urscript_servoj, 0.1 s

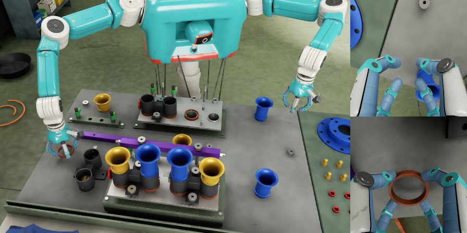R joints 68 79 -93 70 -74 62 -109, 469 -570 28, 1 0 -100, 34 -94 1, 53, tips 0 -33 123, 33 0 122, 0 33 123, -33 0 123. L joints 85 64 -82 93 -82 81 6, 502 299 147, -1 0 -100, 78 -63 -1, 34, tips 0 24 123, 25 0 123, 0 -24 123, -24 0 123. Torso joints 429. Base. Camera 1277 -296 916, -71 13 -69, 17 99 0
servoj([1.1902, 1.3759, -1.6184, 1.2237, -1.2889, 1.0831, -1.8990]) # right
rq_move(148) # right
set_thumb([0.000, -0.033, 0.123]) # right
set_index([0.033, 0.000, 0.122]) # right
set_middle([0.000, 0.033, 0.123]) # right
set_ring([-0.033, 0.000, 0.123]) # right
servoj([1.4816, 1.1188, -1.4298, 1.6184, -1.4316, 1.4207, 0.1068]) # left
rq_move(186) # left
set_thumb([0.000, 0.024, 0.123]) # left
set_index([0.025, 0.000, 0.123]) # left
set_middle([0.000, -0.024, 0.123]) # left
set_ring([-0.024, 0.000, 0.123]) # left
set_torso([0.429])
set_base([0.000, 0.000, 0.0000])

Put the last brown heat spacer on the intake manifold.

servoj([1.2580, 1.4277, -1.6140, 1.3655, -1.3311, 1.1287, -1.7911]) # right
rq_move(178) # right
set_thumb([0.000, -0.017, 0.117]) # right
set_index([0.011, 0.000, 0.114]) # right
set_middle([0.000, 0.010, 0.115]) # right
set_ring([-0.010, 0.000, 0.114]) # right
rq_move(185) # left
set_middle([0.000, -0.023, 0.122]) # left
set_base([0.000, 0.000, 0.0001])
